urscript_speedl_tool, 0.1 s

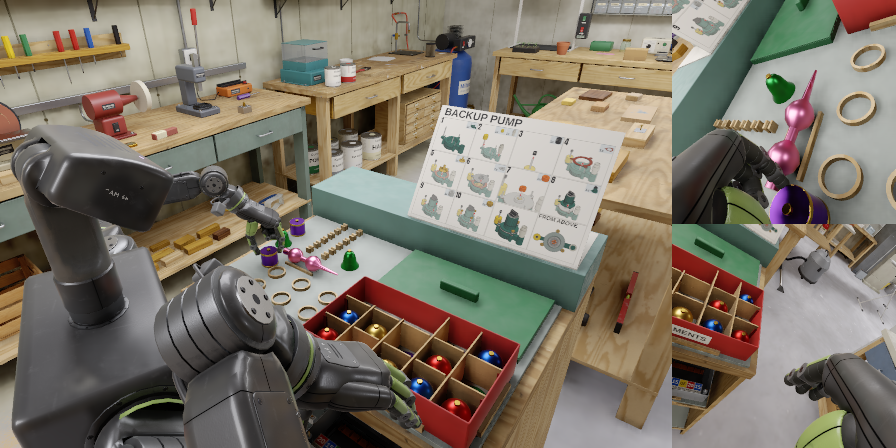R -5 406 304, 0 100 0, 87 0 49, 96, tips 15 -12 123, 21 106 124, 4 106 125, -13 107 122, -28 104 102. L -192 614 983, 3 100 0, -100 3 -9, 25, tips 15 -19 124, 15 -74 126, 6 -44 72, -10 -40 64, -21 -39 58. Base. Camera 1531, -1 48 87, 100 3 0

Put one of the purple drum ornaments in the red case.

speedl(in_tool([0.000, 0.000, 0.000, 0.00, 0.00, 0.00]), a=5) # right
rq_move(0) # right
set_thumb([0.000, 0.000, 0.000]) # right
set_index([0.000, 0.000, 0.000]) # right
set_middle([0.000, 0.000, 0.000]) # right
set_ring([0.000, 0.000, 0.000]) # right
set_little([0.000, 0.000, 0.000]) # right
speedl(in_tool([0.004, -0.009, -0.158, 0.00, 0.00, 0.00]), a=5) # left
rq_move(230) # left
set_thumb([0.000, 0.000, 0.000]) # left
set_index([0.000, 0.000, 0.000]) # left
set_middle([0.000, 0.000, -0.012]) # left
set_ring([0.000, 0.000, -0.013]) # left
set_little([0.005, -0.005, -0.012]) # left
set_base([0.000, 0.000, 0.00])
